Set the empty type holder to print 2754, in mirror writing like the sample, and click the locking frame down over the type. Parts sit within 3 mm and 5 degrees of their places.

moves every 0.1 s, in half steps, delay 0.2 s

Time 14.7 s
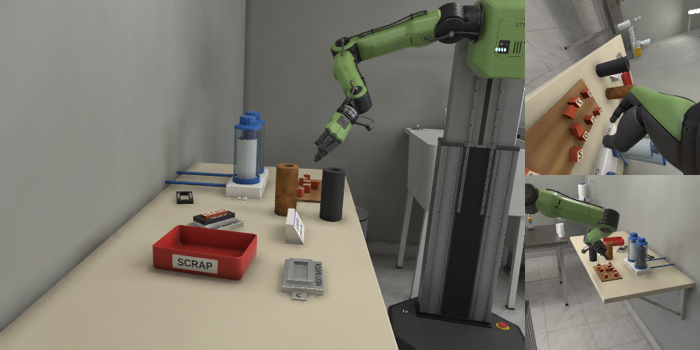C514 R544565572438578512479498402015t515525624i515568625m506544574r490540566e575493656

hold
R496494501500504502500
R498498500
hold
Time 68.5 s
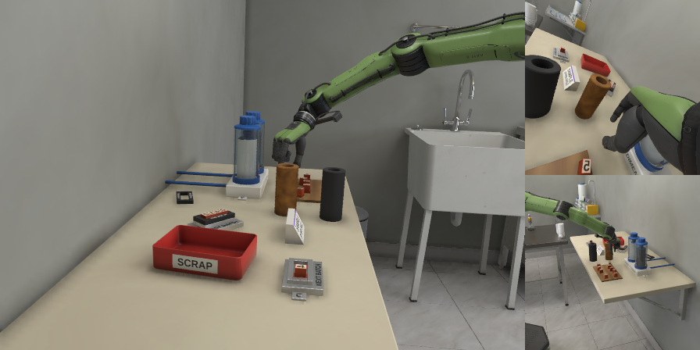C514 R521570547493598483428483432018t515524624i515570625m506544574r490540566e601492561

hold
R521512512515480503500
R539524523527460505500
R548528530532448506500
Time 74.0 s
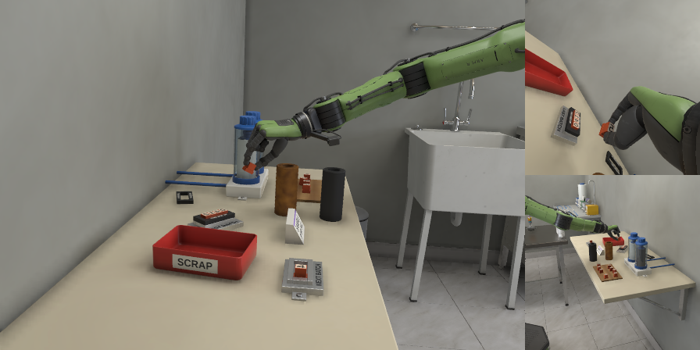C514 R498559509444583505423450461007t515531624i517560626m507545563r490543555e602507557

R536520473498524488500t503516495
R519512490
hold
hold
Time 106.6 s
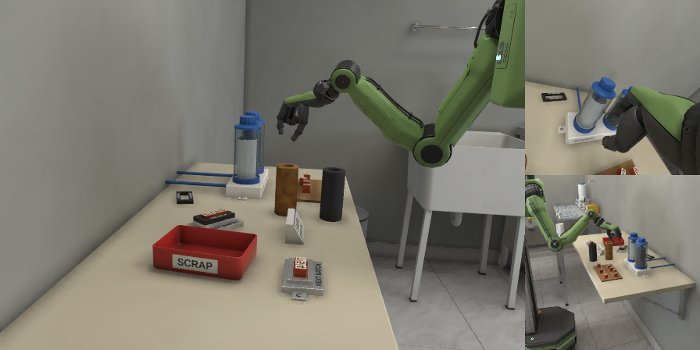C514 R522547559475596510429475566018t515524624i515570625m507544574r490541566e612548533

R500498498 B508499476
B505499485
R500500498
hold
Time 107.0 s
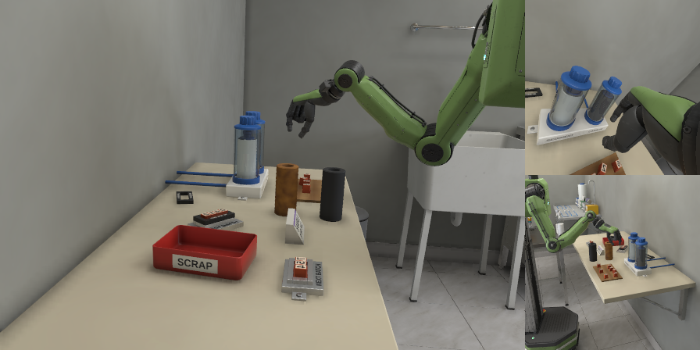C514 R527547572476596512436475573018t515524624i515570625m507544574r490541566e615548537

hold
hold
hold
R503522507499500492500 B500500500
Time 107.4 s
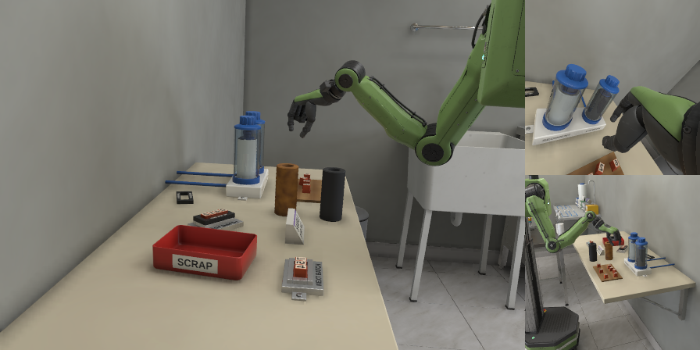C514 R528547573476596512437475573018t515524624i515570625m507544574r490541566e616548537

R509548517499500484500
R515574526498500476500
R518588533495502472500
R521594535495502472500
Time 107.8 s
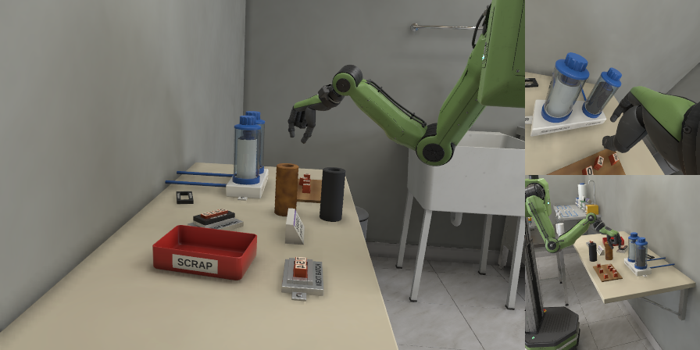C514 R530553575484598512435480573018t515524624i515570625m507544574r490541566e616548537

R520592533495500474500
R519572525496500478500
R514548518497500486500
R506528509499500494500
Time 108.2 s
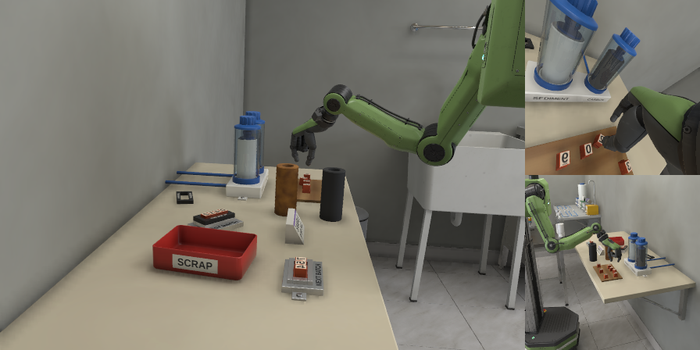C514 R534572582503600508433496574018t515524624i515570625m507544574r490541566e617548538

R503518504
hold
hold
hold
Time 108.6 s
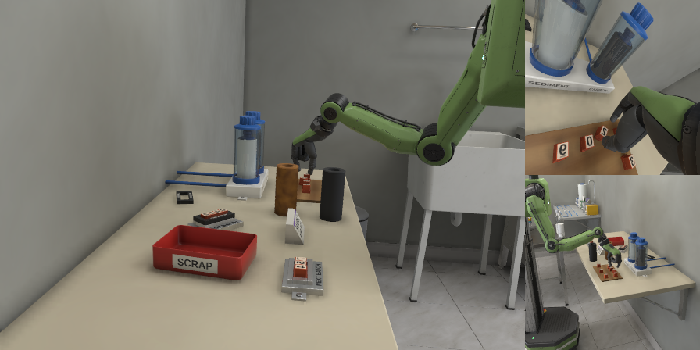C514 R536578583507600507433500574018t515524624i515570625m507544574r490541566e617548538

R500500500
R500502500
R500510500
R500518502
R500524500498500500500
R500526500
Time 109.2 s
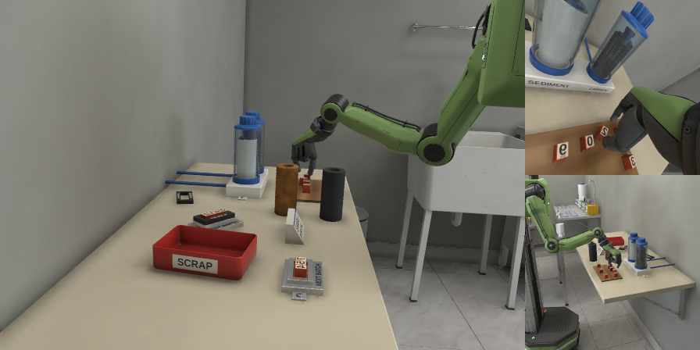C514 R536579583507600507433500574018t515524624i515570625m507544574r490541566e617548538

R500522500
R500514500
R500506500
hold
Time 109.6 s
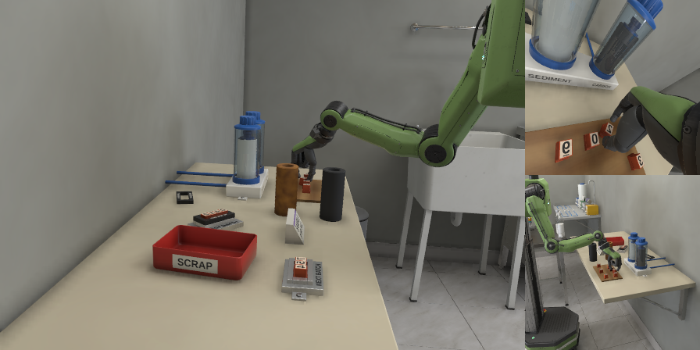C514 R536584584507600506433500574018t515524624i515570625m507544574r490541566e617548537

hold
hold
Rt501505500i500496500
hold
Ri500496500
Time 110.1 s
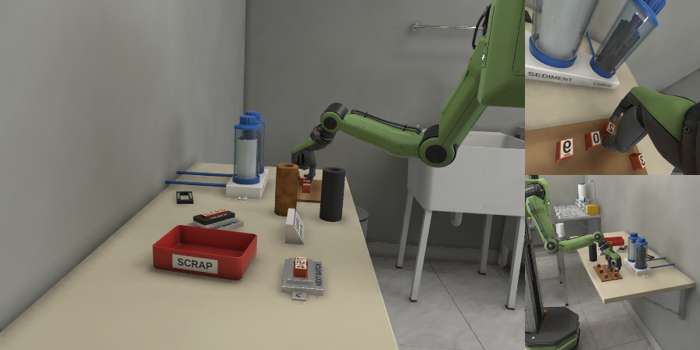C514 R536585584507600506433500574017t515524624i515570625m507544574r490541566e617549537

Rt500504500i500496500
Rt500504500i500496500
Ri500496500
Rt500504500i500495500
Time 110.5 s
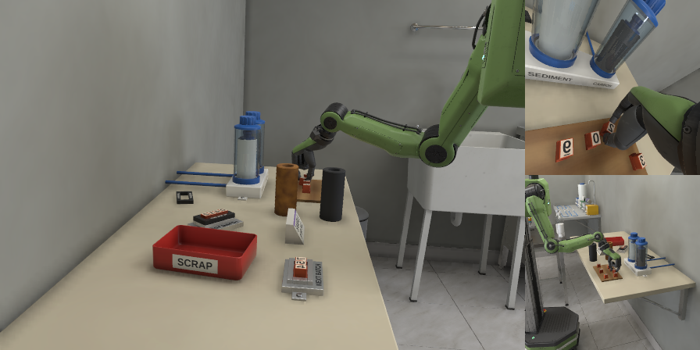C514 R536585584507600506433500574009t515530624i515565625m507544574r490541566e617549537

Rt500504499i500495499
Rt501510497i502490497m500500497r500500497
Rt501515494i502485494
R500494498t501515495i502486495m500500497r500500497
R500480498t501516495i502485495m500500497r500500497
R500468500502500500500m500500497
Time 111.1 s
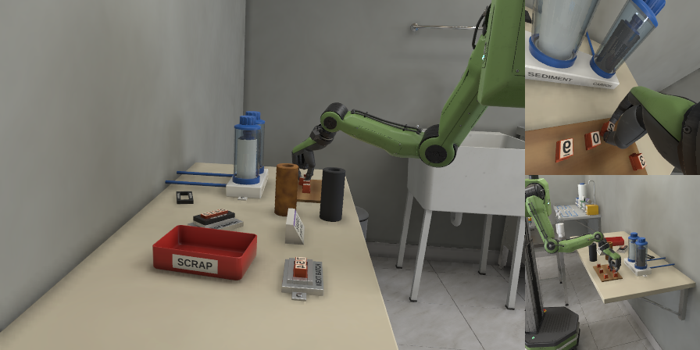C514 R536585584507600506433500574006t515532624i516562625m507544572r490541563e617549537

R500462500m500500497r500500497
R517452503503510506500
R548436507505524517500m500500497r500501497
R580426515509534525500
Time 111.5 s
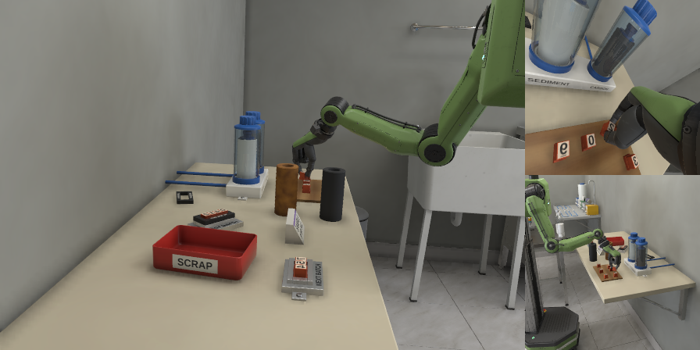C514 R536579584507600507433500574005t515532624i515562625m507544568r490541560e617548538

R601420520511540526500
R610418522512542522500m500500497r500501498
R612420524516540519500
R595432519517532513500
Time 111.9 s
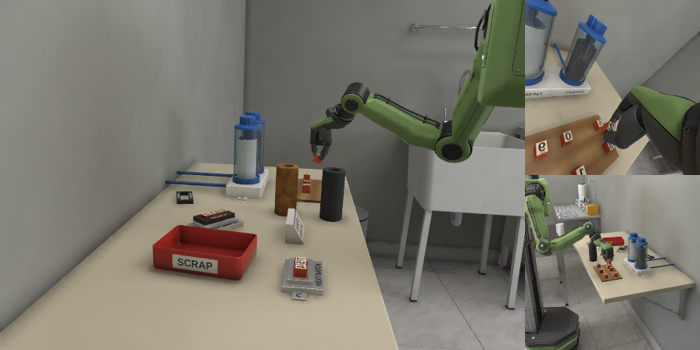C514 R550565587494599512451486586005t515532624i515562625m507544566r490542557e633546545

R570448513514522508500
R542470508509514504500
R517488505
hold
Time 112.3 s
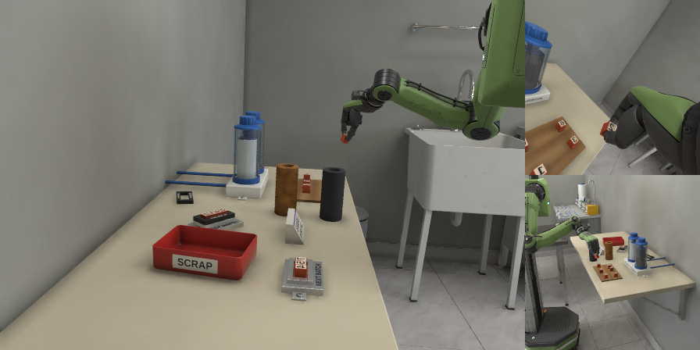C514 R569550591487596525474472593005t515533624i515562625m507544563r490542556e653532558

hold
hold
hold
hold
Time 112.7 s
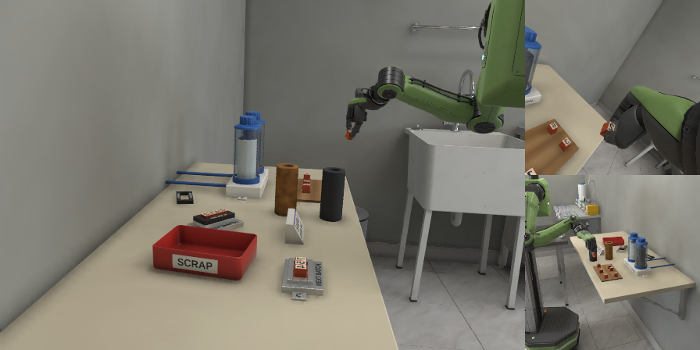C514 R571549591487595527477471593005t515533624i515562625m507544563r490542556e655529560

R502500500
hold
hold
R500500500
hold
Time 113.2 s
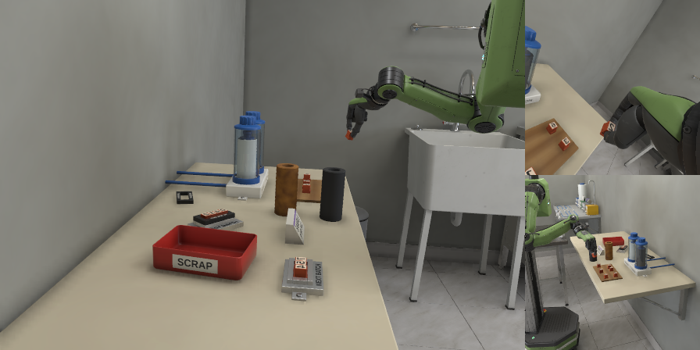C514 R571549591487595527477471593005t515533624i515562625m507544563r490542556e656529560

hold
B500500504
B500500510
B500500518
B500500525
R498500498 B500500532
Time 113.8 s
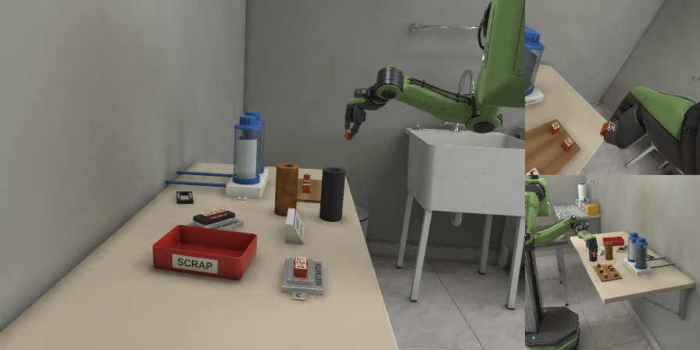C514 R569549590487595527476471592005t515533624i515562625m507544563r490542556e655529560

B500500538
B500500545
B499500551
B499500557
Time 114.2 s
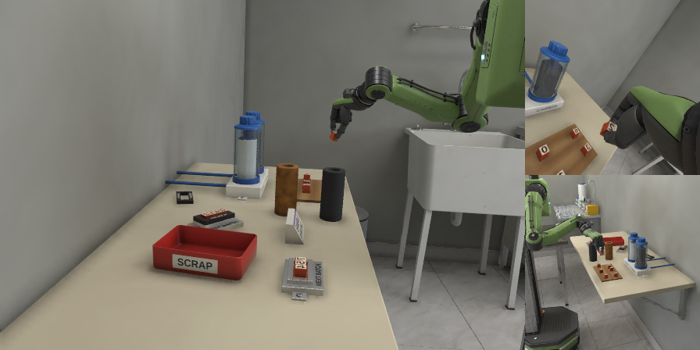C514 R556549583484595525467471590005t515533624i515562625m507544563r490542556e645529562

R498498498 B500500562
B500500567
R498500498 B500500572
B499500576
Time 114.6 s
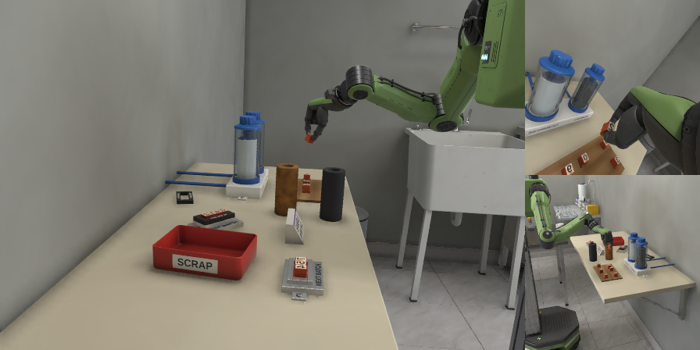C514 R535549568480595522452471583005t515533624i515562625m507544563r490542556e628529562

B500500580
B500500582
R500500498 B500500585
B499500587
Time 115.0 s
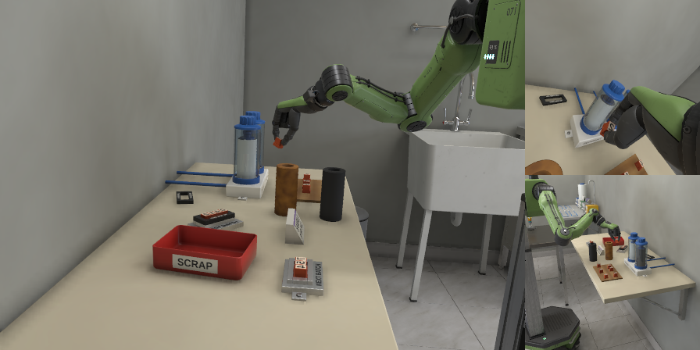C514 R513549543476595517435471570005t515533624i515562625m507544563r490542556e605529557

B499500589
B500500589
B500500589
B500500589
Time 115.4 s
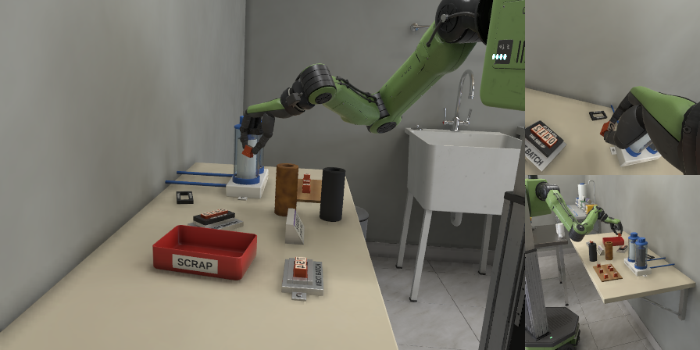C514 R494549510472596511420471552005t515533624i515562625m507544563r490542556e580530546

B499500588
B499500586
B499500583
B500500580
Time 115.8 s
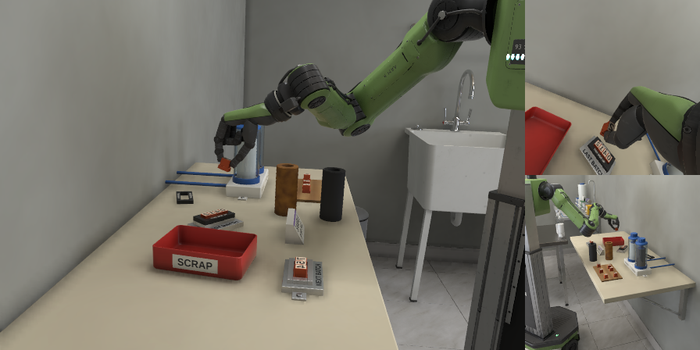C514 R485549472471596503409471530005t515533624i515562625m507544563r490542556e558530529

B500500577
B500500573
B500500568
B500500563
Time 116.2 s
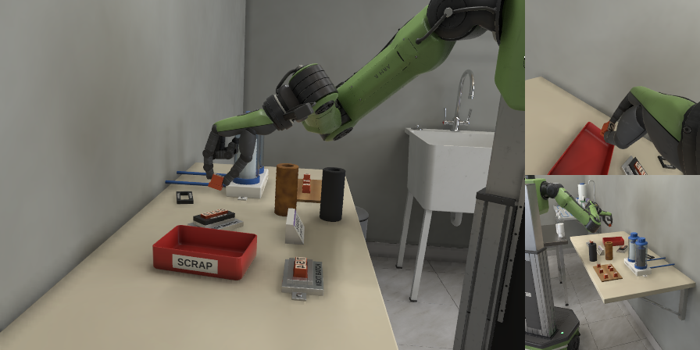C514 R484549437471596497405471509005t515533624i515562625m507544563r490542556e543530509

B500500558
B499500553
R500500502 B499500546
B500500539
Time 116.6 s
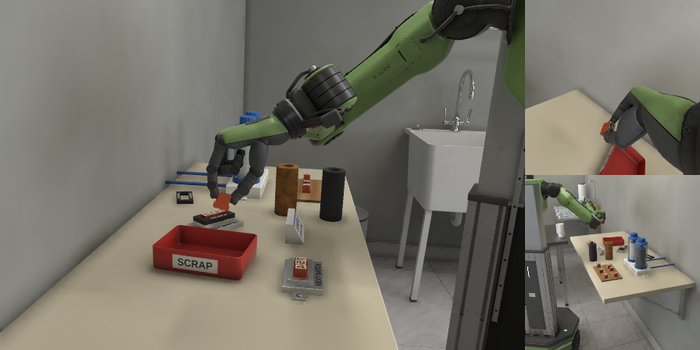C514 R490549411472596491405471491005t515533624i515562625m507544563r490542556e534530491

B500500532
B500500526
B500500519
R500500502 B500500512
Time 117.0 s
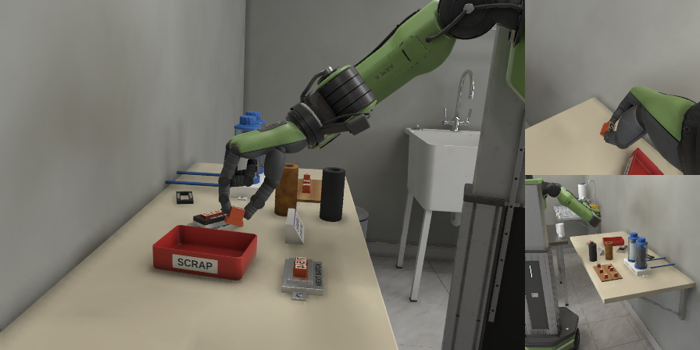C514 R495549395473595488406471481005t515533624i515562625m507544563r490542556e531529479

hold
hold
hold
hold
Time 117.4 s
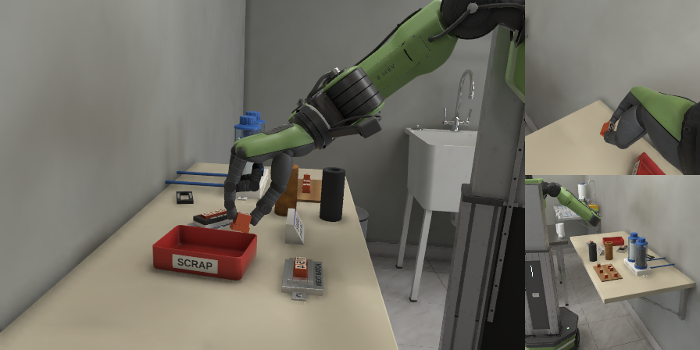C514 R497549391473595488407471478005t515533624i515562625m507544563r490542556e530529475

R503502504
R514510522504504497500
R529522543505506495500
R545532565509510492500
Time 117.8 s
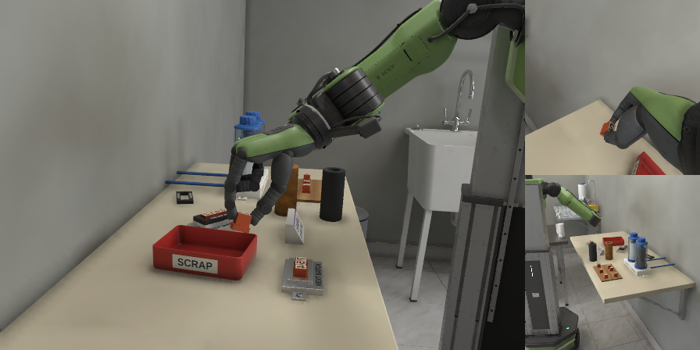C514 R497549392473595488407471479005t515533624i515562625m507544563r490542556e530529476

R554540581510514490500
R557542589510516488500
R557544589510518488500
R555544589510518488500
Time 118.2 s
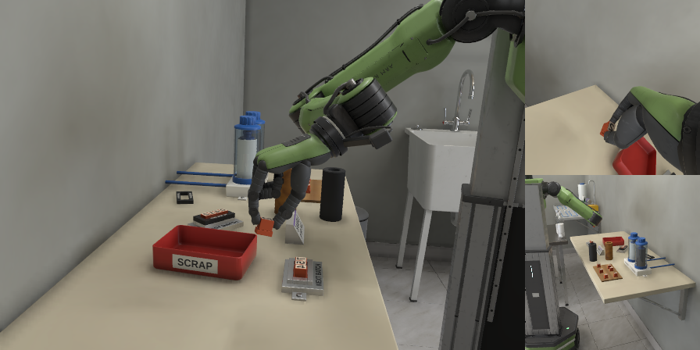C514 R507556407478597495404477485005t515533624i515562625m507544563r490542556e530525484

R553546588510520486500
R547548585510522488500
R537548577508524488500
R524542563506522491500
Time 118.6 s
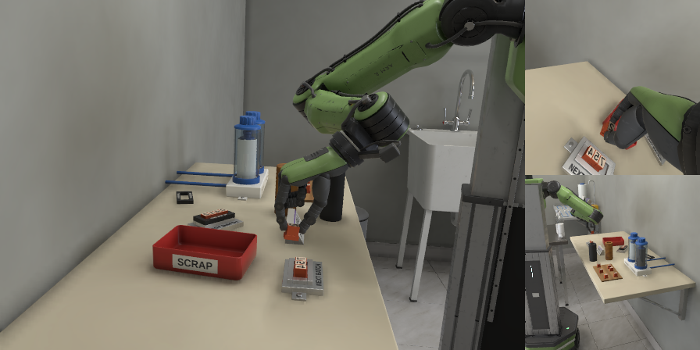C514 R518566425486599504401486497005t515533624i515562625m507544563r490542556e533520496

R512534542505518495500
R504526522501510496500
R501520506
R500514500499500496500
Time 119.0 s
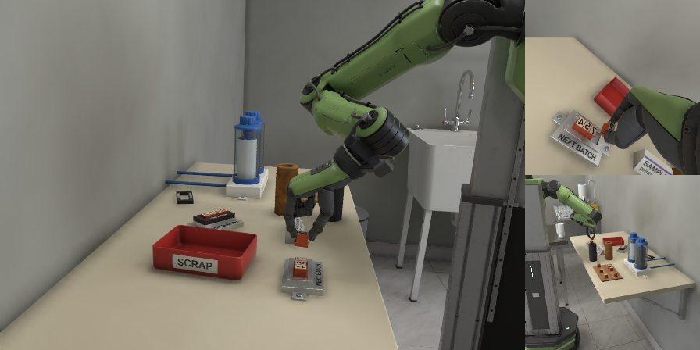C514 R522574437492599509401491511005t515533624i515562625m507544563r490542556e537518502

R502510500502500498500
hold
hold
hold
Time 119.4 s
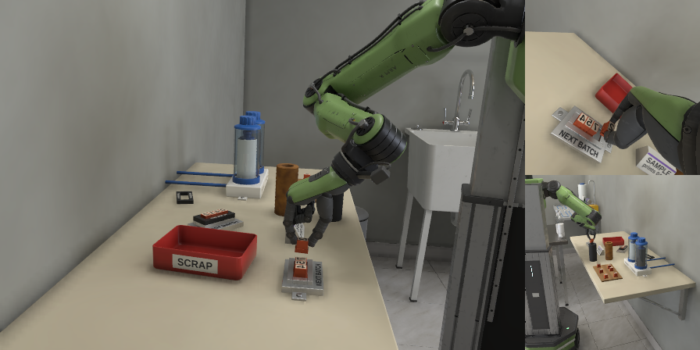C514 R523576438494599509401493511005t515533624i515562625m507544563r490542556e539519503

hold
R500500498
hold
R500500498
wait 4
R502502498
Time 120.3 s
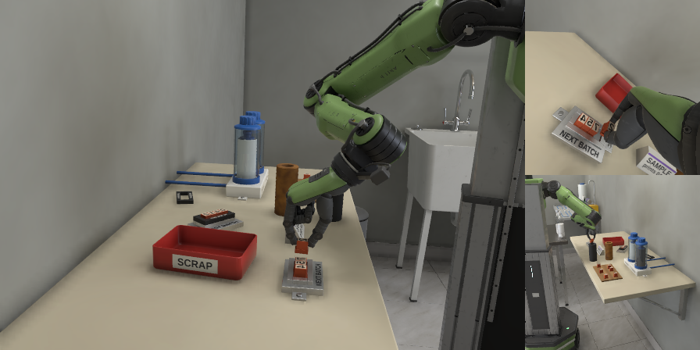C514 R523576437494599509401493511005t515533624i515562625m507544563r490542556e539520503

R500506498500498498500
R500510498
R500512498500500498500
R500512498
R500512498498500498500
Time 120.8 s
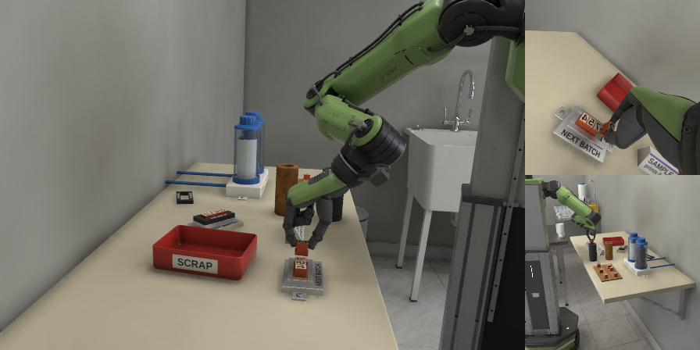C514 R523578437495599509401494510005t515533624i515562625m507544563r490542556e540520503

R500512500500500498500
R500512500500500498500
R500508498
R500506498
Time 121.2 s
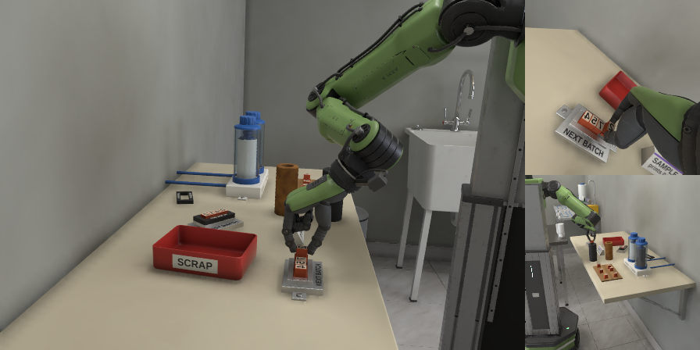C514 R522580437496600509401495510005t515533624i515562625m507544563r490542556e541522503

R500506500500500498500
R500506500
R500508500i503484495m500501499r500501500
R500508500
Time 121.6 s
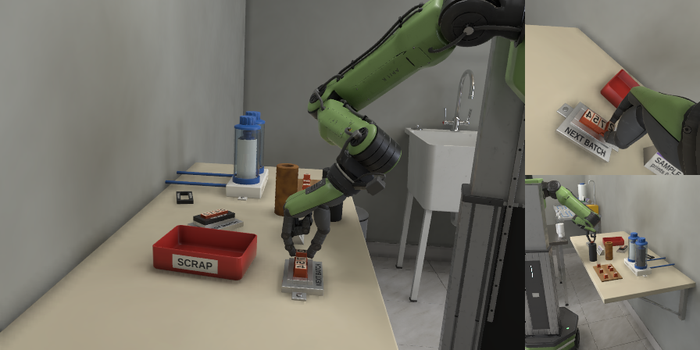C514 R522582437497600508401497510005t515533624i515562625m507544563r490542556e542522503

R500506500500500498500
R502504500
hold
hold
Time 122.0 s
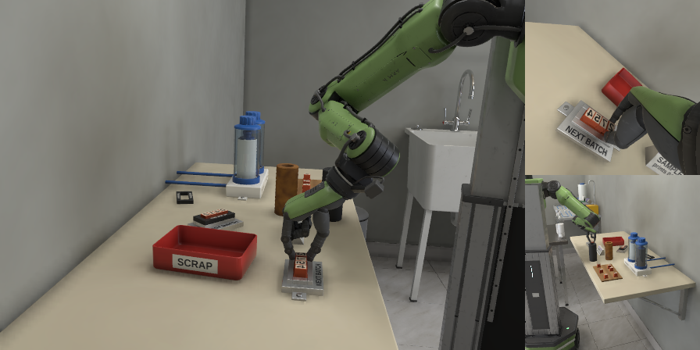C514 R522583437498600508401497510006t515533624i516562625m507545562r490543556e543523503

Rt502514496
Rt501507499i501492498
R500498498t500499500i500501500
Rt500499500i500502500
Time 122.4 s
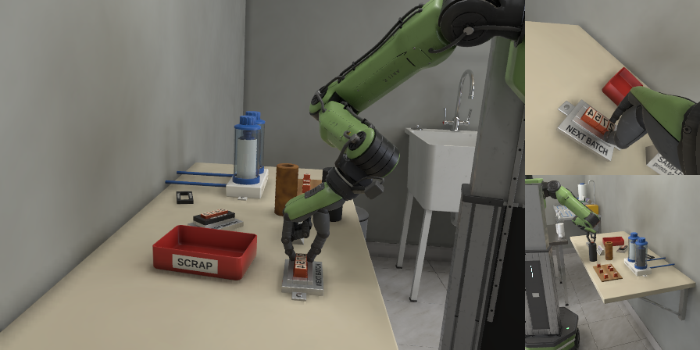C514 R522584437499600508401498511006t515532624i516562625m507545562r490543556e543523504

Rt500498500i500503500
Rt500497500i500503500
Rt500491500i500508500m500499503r500499503
Rt500483500i500515500m500498507r500498506
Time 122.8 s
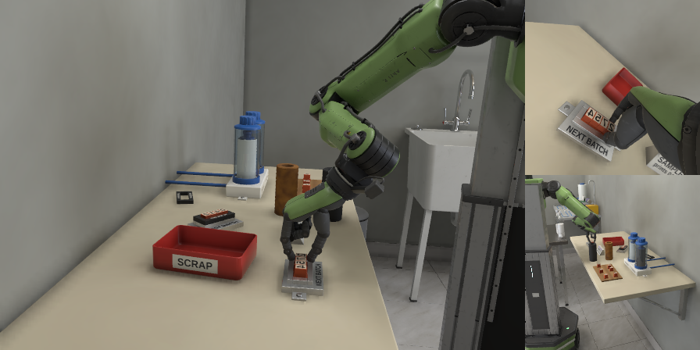C514 R522583436498600508401498510009t515530624i516565626m507545562r490543556e543523503

Rt500484500i499515500m500498508r500497507
Rm499499507r500498506
Rm499501505r500499504
Rr500500503
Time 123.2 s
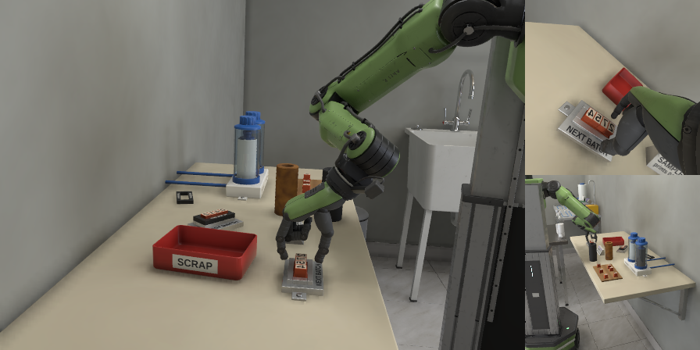C514 R522583436498600508401498510032t515514625i515580626m507543569r490541562e543523503

Rm500501502
hold
R500498500
R500490500500500502500
R500480500501500504500
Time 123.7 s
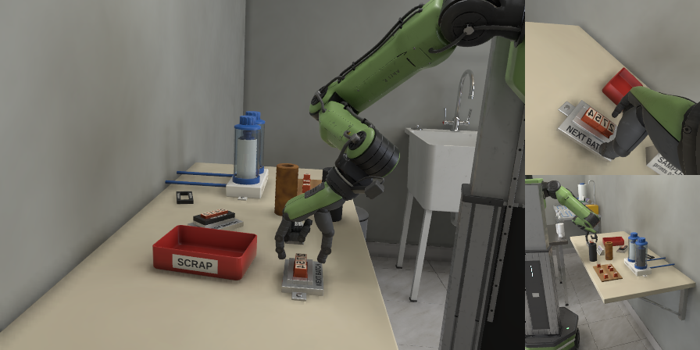C514 R522583436498600508401498510036t515511624i515582626m506544574r490540566e543523503

R502470500501500506500
R502464500501500506500
R478462500508490511500
R443462499520478519500
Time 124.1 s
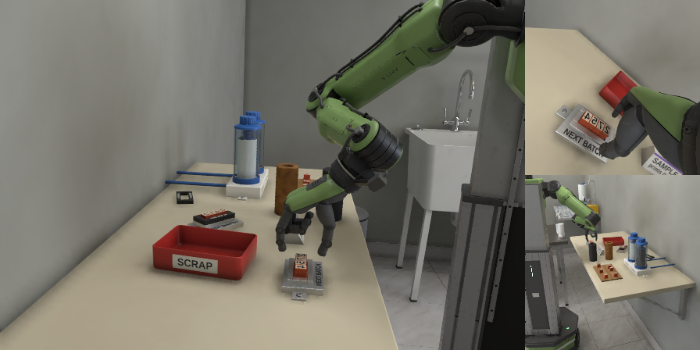C514 R522579436496600509401495510036t515511624i515582626m506544574r490540566e541522503

R408466499529468525500
R388470499535464526500
R378476503539464525500
R377482505539466523500
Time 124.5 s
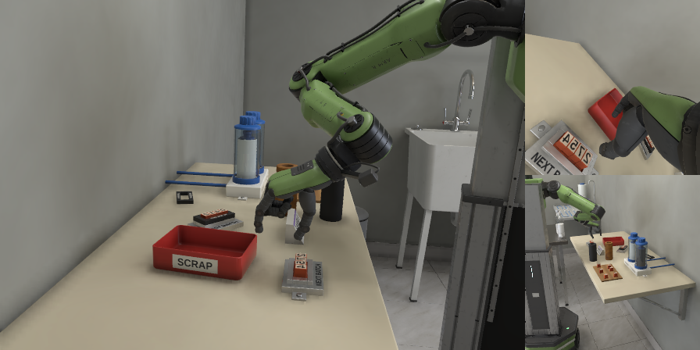C514 R509571437480596521402481492036t515511624i515582626m506544574r490540566e531512500

R378490509538468519500
R376498513537470515500
R375506517536470509500
R376514521535468504500
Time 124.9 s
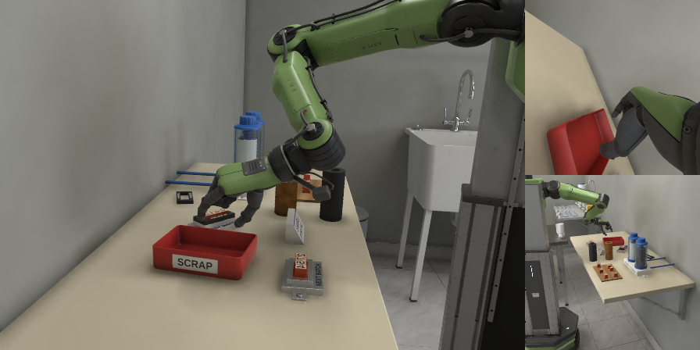C514 R482568439459582539411473463036t515511624i515582626m506544574r490540566e518494492

R379524527536464495500
R383534536532462488500
R404532542526466485500e487472474
R438526536515476483500e481462455
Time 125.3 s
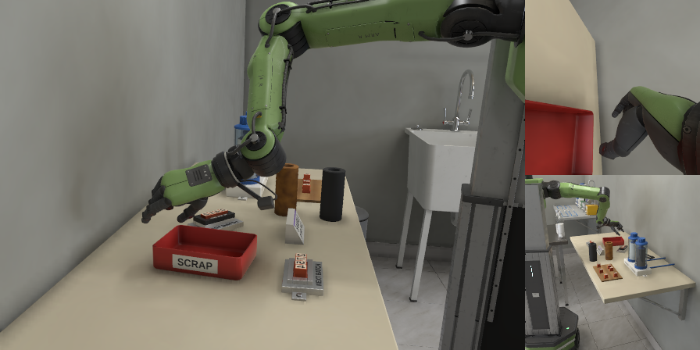C514 R456571444448571548424486437036t515511624i515582626m506544574r490540566e512484485

R462522525509482484500e485474464
R470518524507484484500e496496491
R471516532507484484500
R467520553506482477500
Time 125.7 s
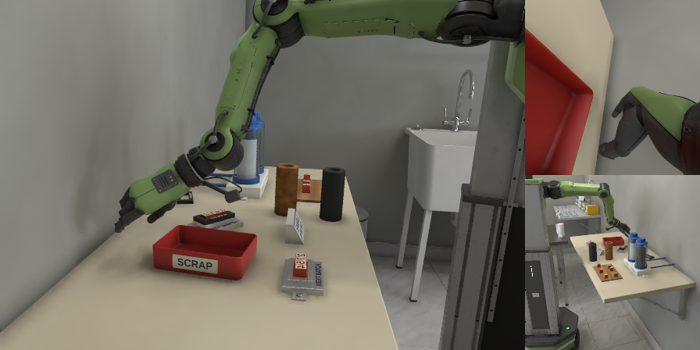C514 R443577451448571547435502424036t515511624i515582626m506544574r490540566e509479478

R469526581503478463500
R477520606500480455500
R498508620493488454500
R514496628486500460500
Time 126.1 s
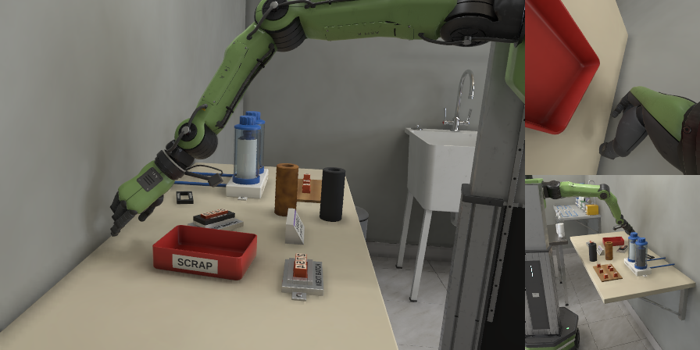C514 R437582464457579543448517416036t515511624i515582626m506544574r490540566e510480481

R524488628484510466500
R526484627483522477500
R526484625485534483500
R526486627486544490500
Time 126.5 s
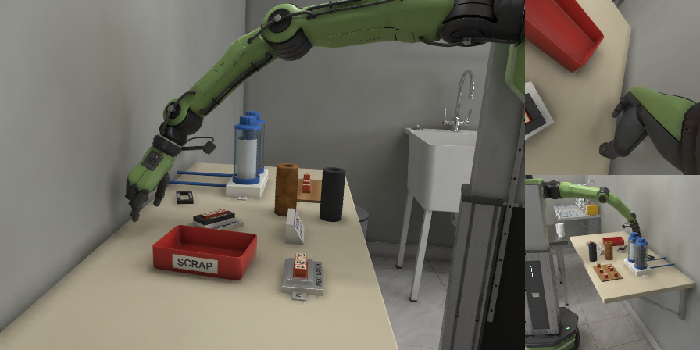C514 R440581490480592535453522415036t515511624i515582626m506544574r490540566e514485489

R524488628487550496500
R522492626488558502500
R519498623487562508500
R517506613490562514500
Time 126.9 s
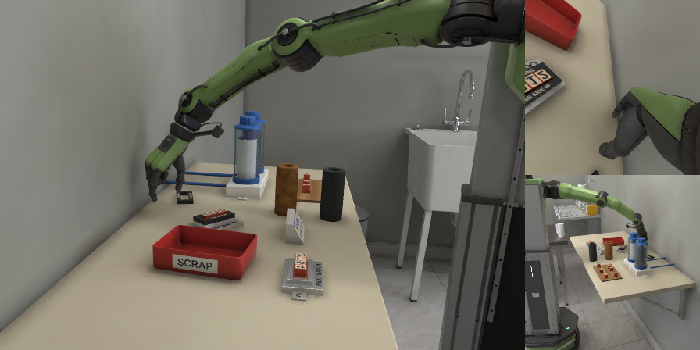C514 R446578516496596529429517432036t515511624i515582626m506544574r490540566e520490498

R517512599491558516500
R514514575493548516500
R510514553496534513500
R506514529501520508500
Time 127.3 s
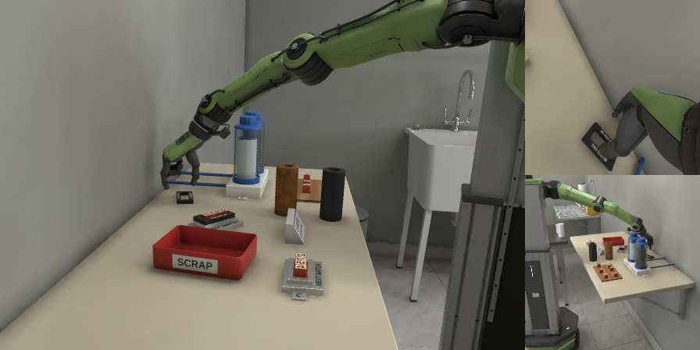C514 R450580538498598522406505467036t515511624i515582626m506544574r490540566e527498504

R504514509505508503500
R502510500504502501500
hold
hold
